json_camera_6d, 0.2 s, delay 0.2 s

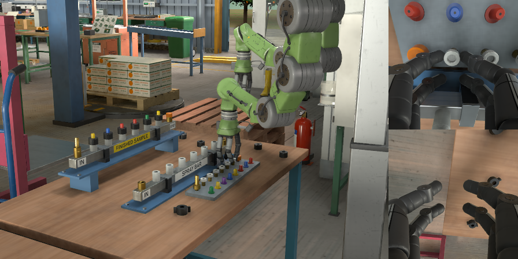R 209 -154 2267, 0 97 26, -35 24 -91, 28, tips 18 -22 147, 18 21 147, -18 21 147, -18 -21 147. L 127 104 1945, 0 97 26, -46 23 -86, 18, tips 18 15 147, 18 -19 147, -18 -17 146, -18 17 146. Base. Camera 633, 0 -97 -26
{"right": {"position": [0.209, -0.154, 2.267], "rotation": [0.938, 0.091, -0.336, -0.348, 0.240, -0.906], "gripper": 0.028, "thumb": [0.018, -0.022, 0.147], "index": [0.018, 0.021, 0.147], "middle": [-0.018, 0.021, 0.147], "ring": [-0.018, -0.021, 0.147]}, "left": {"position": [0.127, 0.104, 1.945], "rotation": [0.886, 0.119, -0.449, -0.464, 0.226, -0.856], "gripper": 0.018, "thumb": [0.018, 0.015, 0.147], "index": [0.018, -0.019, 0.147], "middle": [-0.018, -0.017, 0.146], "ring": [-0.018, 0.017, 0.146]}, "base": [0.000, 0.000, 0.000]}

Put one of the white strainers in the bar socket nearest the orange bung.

{"right": {"position": [0.209, -0.154, 2.268], "rotation": [0.938, 0.090, -0.336, -0.348, 0.240, -0.906], "gripper": 0.028, "thumb": [0.018, -0.022, 0.147], "index": [0.018, 0.021, 0.147], "middle": [-0.018, 0.021, 0.147], "ring": [-0.018, -0.021, 0.147]}, "left": {"position": [0.127, 0.104, 1.945], "rotation": [0.886, 0.119, -0.449, -0.464, 0.226, -0.856], "gripper": 0.021, "thumb": [0.018, 0.017, 0.147], "index": [0.018, -0.020, 0.147], "middle": [-0.018, -0.011, 0.146], "ring": [-0.018, 0.011, 0.146]}, "base": [0.000, 0.000, 0.000]}
